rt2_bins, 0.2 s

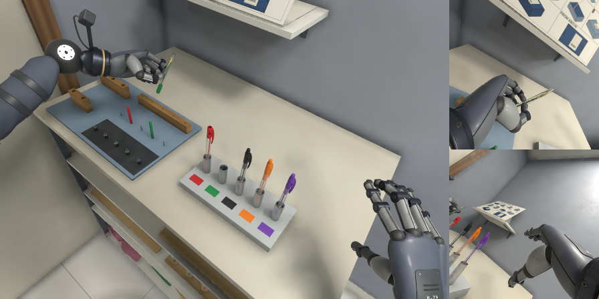R 542 -253 181, 67 60 -43, 32 29 90, 96, tips 15 -12 123, 21 106 124, 4 106 125, -13 107 122, -28 104 102. L 611 271 178, 36 -86 -37, -91 -41 7, 0, tips 17 -36 106, 19 -53 108, 7 -44 64, -10 -42 58, -22 -41 52. Base. Camera 214 -182 553, 58 38 -72, 61 -79 8

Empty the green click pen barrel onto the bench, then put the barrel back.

0 128 128 128 128 128 128 0 128 128 128 128 128 128 128 128 128 128 128 128 128 128 128 104 160 130 121 127 148 255 128 128 128 128 128 128 128 128 128 128 128 128 128 128 128 128 128 128
